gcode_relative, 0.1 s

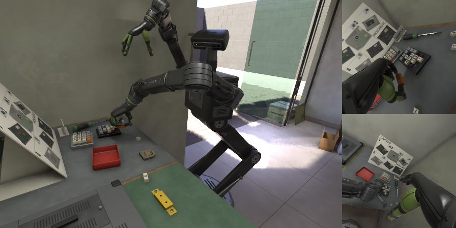R 427 34 400, 0 0 -100, 100 0 0, 96, tips 15 -12 123, 21 106 124, 4 106 125, -13 107 122, -28 104 102. L 524 66 64, -1 0 -100, -97 25 1, 19, tips 17 -23 106, 17 -69 108, 7 -43 72, -10 -41 63, -21 -39 58. Base. Camera 607 889 456, -35 -86 -37, -93 36 4

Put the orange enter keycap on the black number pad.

T2 G91 G1 X6.4 Y-21.9 Z0.6 A-0.1 B-0.1 C3.7 S17.2
